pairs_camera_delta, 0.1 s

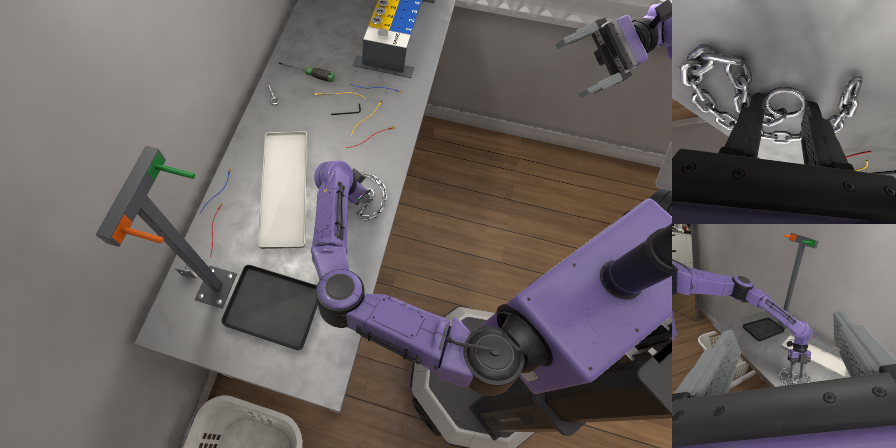R 463 -303 879, -90 43 -9, -43 -90 -1, 94. L 67 -90 1303, 35 11 93, -68 -66 33, 39. Base. Camera 1166, -3 -42 -91

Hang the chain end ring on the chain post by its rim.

R: position x=-1 y=+0 z=+0 | L: position x=+0 y=+1 z=+1 rotation rx=+0.3 ry=-0.1 rz=+0.1 grip=-38 | base forward=+0 left=+0 turn_left=+0.0
